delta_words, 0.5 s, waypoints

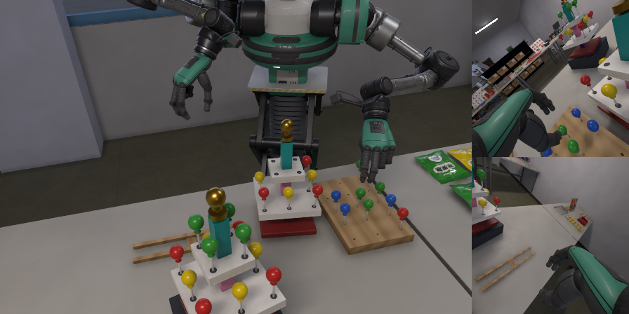R -126 431 860, 5 100 -7, -84 0 -54, 45, tips 15 17 125, 23 77 125, 7 77 125, -10 41 66, -22 39 59. L 297 587 768, -8 98 -21, 15 22 97, 40, tips 15 -19 124, 24 -74 125, 7 -75 125, -10 -40 64, -21 -39 59. Base. Camera 754, -3 56 83, 100 6 0

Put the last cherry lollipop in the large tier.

R right 0 close 1t500500500i500500500m500500500r500500500l500500500 L right 86 down 32 near 56 tipnear 8 cw 10 tipright 2 close 1t500501500i500499500m500501500r500500502l500500500 B500500500
